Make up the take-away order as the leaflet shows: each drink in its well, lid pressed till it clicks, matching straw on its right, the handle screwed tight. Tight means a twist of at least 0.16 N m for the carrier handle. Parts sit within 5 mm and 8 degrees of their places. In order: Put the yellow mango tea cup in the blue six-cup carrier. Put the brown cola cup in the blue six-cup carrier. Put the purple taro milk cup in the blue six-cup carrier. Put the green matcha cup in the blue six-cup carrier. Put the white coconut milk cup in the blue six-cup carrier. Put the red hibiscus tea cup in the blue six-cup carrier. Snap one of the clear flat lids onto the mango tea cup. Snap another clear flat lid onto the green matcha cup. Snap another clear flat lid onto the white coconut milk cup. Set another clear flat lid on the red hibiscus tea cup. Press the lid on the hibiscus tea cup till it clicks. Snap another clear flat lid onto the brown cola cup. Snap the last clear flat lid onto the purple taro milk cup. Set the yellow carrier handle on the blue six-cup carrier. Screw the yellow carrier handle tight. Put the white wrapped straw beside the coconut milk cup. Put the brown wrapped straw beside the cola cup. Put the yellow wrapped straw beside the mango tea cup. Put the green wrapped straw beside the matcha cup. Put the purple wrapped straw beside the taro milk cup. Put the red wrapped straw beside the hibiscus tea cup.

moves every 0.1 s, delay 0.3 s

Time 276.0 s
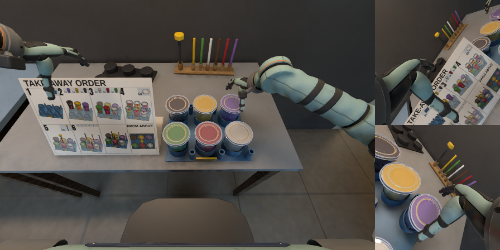C556 R547610353495600498473500596080t513485602i520594602m505594603e614574285 L428567327500600500476500403081t513524595i518398596m503397597e372529250 E500552

hold
hold
hold
hold
R500492499501500499500t500509502i500492502m500497500
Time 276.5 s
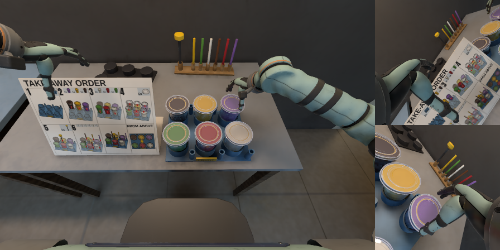C556 R547610353495600498473500596080t512489603i520590604m505590605e614574285 L428567327500600500476500403081t513524595i518398596m503397597e372529250 E500552

R500486499501500497500t500511502i500491502m500491500
R500486499501500497500i500492501m500490500
R500490499501500497500i500495500m500495500
R500494499t500501500i500501500m501500500
Rt500505500i500499500m500498500
Rt501500500
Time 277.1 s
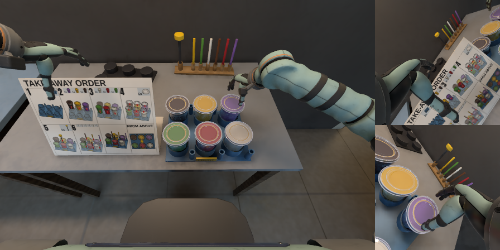C556 R547606353499600500473500596068t512500605i520580606m505581605e614571287 L428567327500600500476500403081t513524595i518398596m503397597e372529250 E500552

Rt500504500
Rt500498500
B506505506
B515514516
B525524527
B533532536
B538538543
